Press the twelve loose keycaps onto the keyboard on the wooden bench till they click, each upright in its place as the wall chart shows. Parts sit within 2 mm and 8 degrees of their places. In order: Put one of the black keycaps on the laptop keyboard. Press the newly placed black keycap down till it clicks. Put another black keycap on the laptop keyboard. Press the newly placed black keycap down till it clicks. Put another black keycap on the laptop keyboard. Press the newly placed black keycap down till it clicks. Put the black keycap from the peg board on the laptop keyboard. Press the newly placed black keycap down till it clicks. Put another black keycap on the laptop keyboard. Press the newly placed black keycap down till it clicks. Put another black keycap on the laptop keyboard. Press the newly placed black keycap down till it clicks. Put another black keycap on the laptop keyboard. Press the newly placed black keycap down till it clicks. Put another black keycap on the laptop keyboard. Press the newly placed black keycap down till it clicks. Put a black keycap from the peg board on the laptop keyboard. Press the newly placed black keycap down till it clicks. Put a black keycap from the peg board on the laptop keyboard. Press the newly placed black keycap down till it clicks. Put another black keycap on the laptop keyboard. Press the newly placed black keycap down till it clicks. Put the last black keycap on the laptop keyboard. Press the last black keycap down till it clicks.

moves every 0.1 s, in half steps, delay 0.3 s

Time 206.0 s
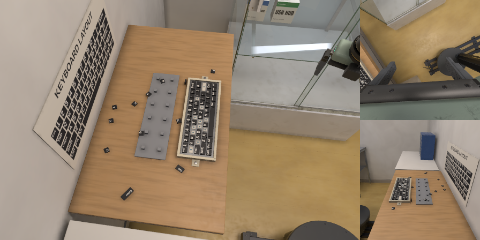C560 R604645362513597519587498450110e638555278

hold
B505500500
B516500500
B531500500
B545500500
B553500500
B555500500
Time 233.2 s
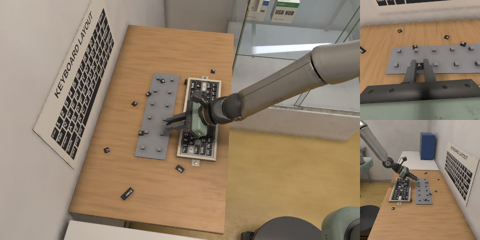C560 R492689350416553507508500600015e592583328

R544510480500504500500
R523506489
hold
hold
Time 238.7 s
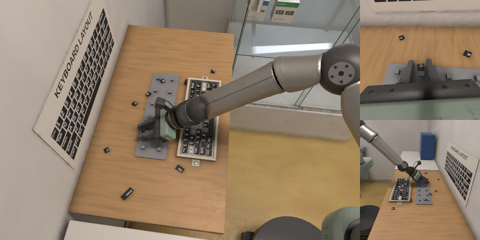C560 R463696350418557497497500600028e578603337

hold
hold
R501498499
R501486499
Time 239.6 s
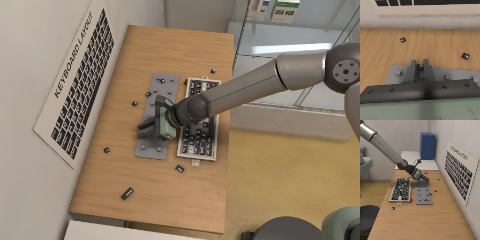C560 R464692350417556495494500600015e580601336

R545492507500462500500
R547492508500462500500
R545494507501464499500
R545498507500464500500
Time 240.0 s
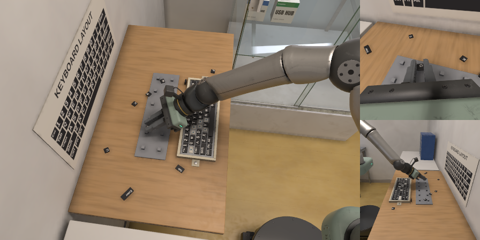C560 R473688352421556475470500595015e580597333

R544500508499462499500
R544500508499462499500
R544500508500464500500
R545502507500464500500
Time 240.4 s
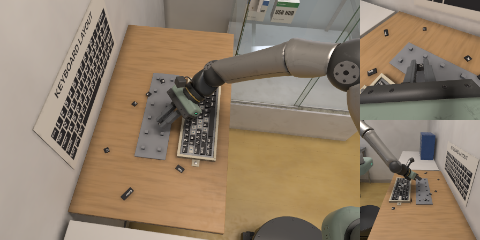C560 R483688353431556454444500583015e580600335

R545502509500464500500
R544502508500464500500
R544504508500462500500
R545506507500462500500
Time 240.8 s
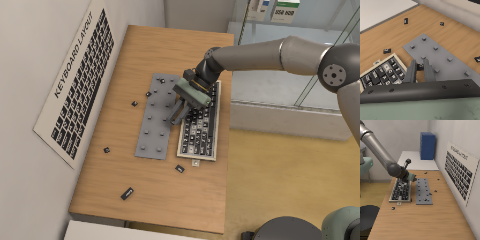C560 R493688355447557437424500564015e579606339

R545508507499464501500
R544508508500464500500
R541510508500464500500
R539512506500466500500
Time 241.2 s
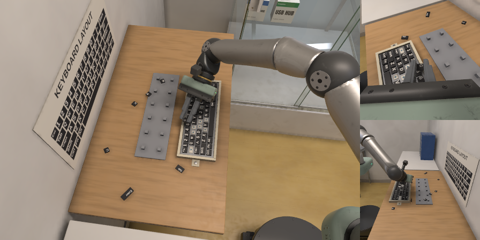C560 R503689357466556424408500540015e577615341

R532512505500474500500
R523508503500482500500
R513504502
hold
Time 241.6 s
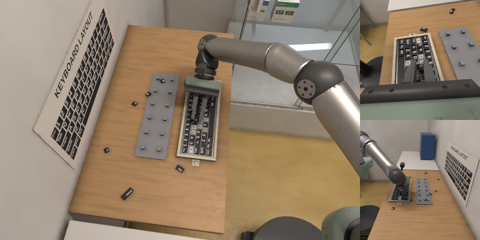C560 R512691359486556419401499517015e574623342

hold
hold
R500510500500498500500
R500516500
R497514500
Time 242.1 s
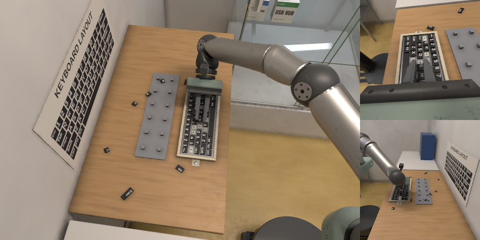C560 R513692359489556418401499513015e573624342

R500506500500500500510
R500502500500500500506
hold
hold
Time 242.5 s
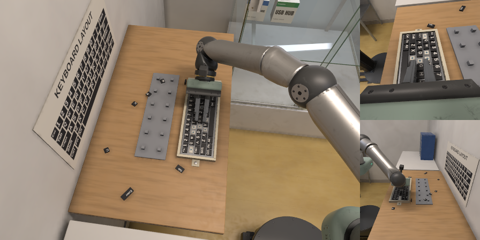C560 R513694359490556418401499512016e573626343

hold
hold
R500496500
R500492500500500500479
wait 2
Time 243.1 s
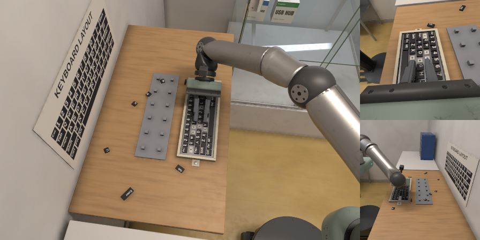C560 R513694359490556418401499512021e573626343

hold
hold
R501506501
R501516501
R500526503
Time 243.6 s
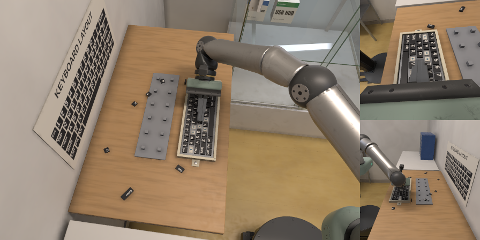C560 R513693359489556418401499512000e573626343

R500536503
R500536500
hold
hold
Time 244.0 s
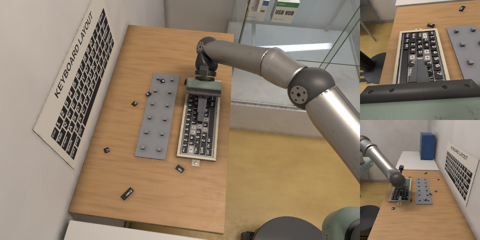C560 R513694360489555417401498512000e572629343

R500514497
R499492493504502496512
R489476474504508496500
R480464453504516499513
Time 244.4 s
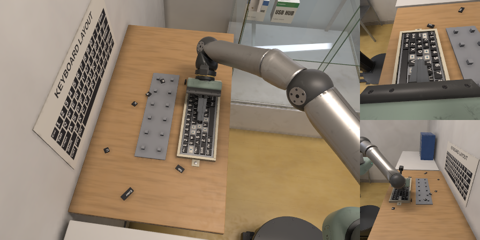C560 R513694360489555417401499512000e572629343

R470472431506524500500
R464484419504530499512
R462494412503532500500e520418469
R462504412503532500500e518430469
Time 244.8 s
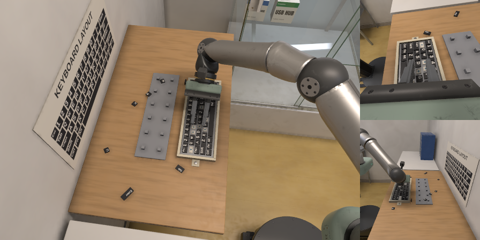C560 R509689350480557420403500524025e575612339

R462512412503532497500e509442469
R462516414503530497500
R472520433501524499500
R481518454500516500500
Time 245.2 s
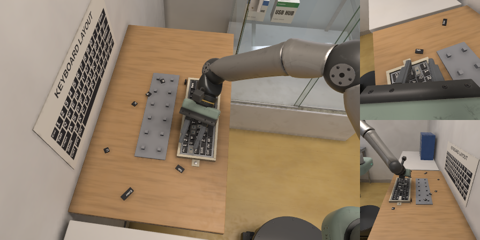C560 R501689330462559429412500547037e578596332

R489512477500508500500
hold
R500500500
hold
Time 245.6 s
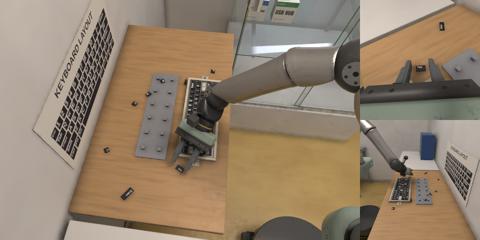C560 R496693319454560435418500558037e578592329

R500502500
R500510500500502500500
R500520500500506500500
R500520500
R500516500
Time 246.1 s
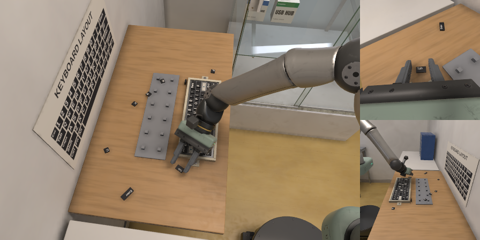C560 R496694319453560435419500558037e578592329

R499512501
hold
R500502500
R500502500500500500463
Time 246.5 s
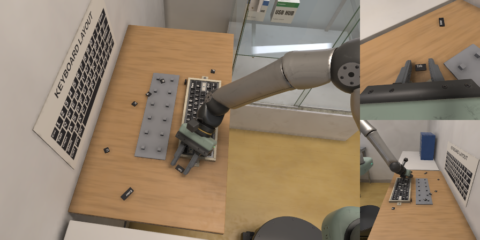C560 R496698319452560436420500560037e578594331

hold
hold
hold
R501498499
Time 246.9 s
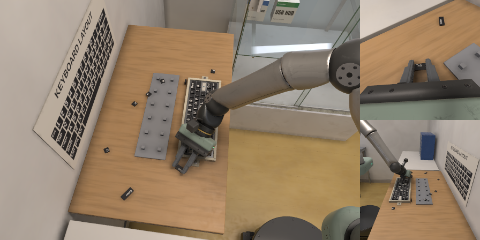C560 R496698319452560436420500560024e578595331

R501488499
R501476501
R503472506500508500500
R504474510500518500500
R505480514500526500500
R507486516500532500500
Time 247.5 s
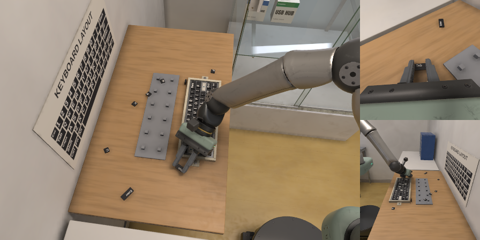C560 R496694319451560436421500561024e579591329

R508490517500534500500
R510492519500534500500
R510496519500534500500
R510496519501534501500
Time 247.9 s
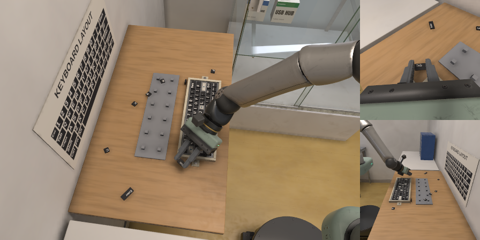C560 R497690322439560448435500576024e586585328

R508498517501534501500
R510500519500536500500e541496511
R508500520500536500500
R510500519500534500500
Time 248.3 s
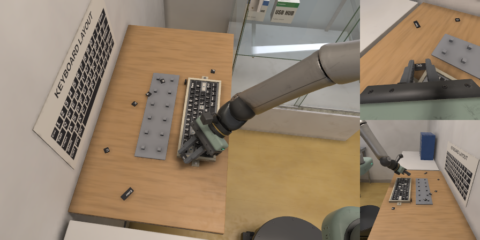C560 R499689326427560466457500590024e594582328

R510502516500534500500
R508506517500534500500
R510508519500532500500
R510508519500532500500
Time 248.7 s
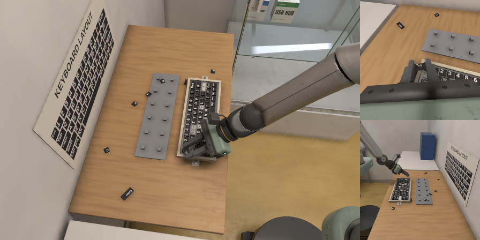C560 R501690330421560486483500599024e599580328

R507508516500526500500
R503506511500518500500
R503504506500510500500
hold
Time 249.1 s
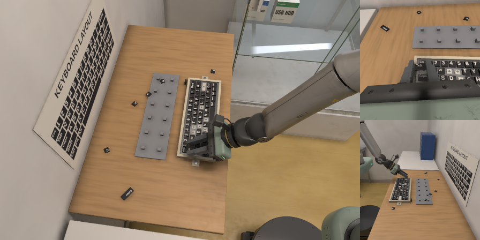C560 R503691334420560505507500600024e592576322

hold
hold
R500508500
R499514501499500499500
